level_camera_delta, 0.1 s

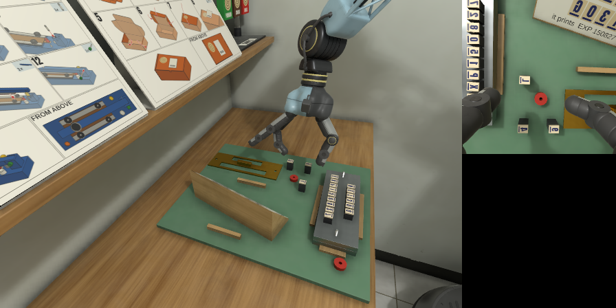R 154 386 553, -17 95 -25, -90 -5 42, 74, tips 0 -58 176, 30 125 157, 0 40 170, -30 124 157. Camera 511, -4 56 83, 100 8 0

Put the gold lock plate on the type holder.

R477500516505501499489t500509499i500500500m500497493r500500500
